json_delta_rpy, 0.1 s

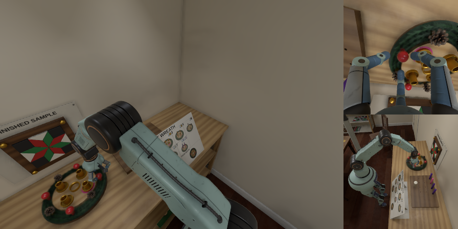R 587 161 95, 10 6 -99, 26 96 8, 52, tips 0 -36 147, 29 16 146, -29 17 146. Base. Camera 31 149 781, 56 -57 -60, -71 -70 0

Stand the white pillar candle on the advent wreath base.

{"arm": {"position": {"x": -0.6, "y": -21.4, "z": 8.5}, "rotation": {"roll": -0.3, "pitch": 0.1, "yaw": 0.1}, "grip": 0.38, "thumb": {"thumb_x": 0.0, "thumb_y": 1.2, "thumb_z": 0.2}, "index": {"index_x": -1.1, "index_y": -0.9, "index_z": -0.2}, "middle": {"middle_x": 2.1, "middle_y": -1.3, "middle_z": 0.7}}}
